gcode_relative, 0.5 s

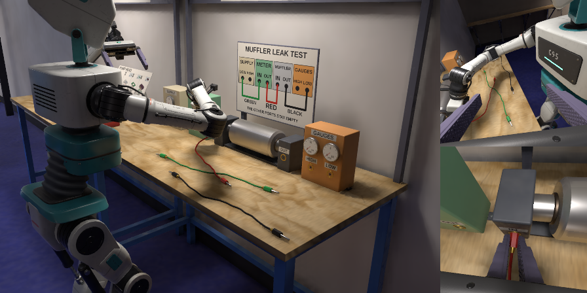R 601 -91 63, 49 12 -86, -7 -98 -17, 16. L 333 128 352, -24 -86 -45, -96 28 -3, 128. Base. Camera -543 -1283 585, 66 67 -33, 71 -70 0

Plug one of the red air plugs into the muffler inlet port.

T1 G91 G1 X3.4 Y-0.7 Z-0.3 A0.1 B-0.2 C-0.1 S35.5
M100 (base) -0.4 0.0 0.0
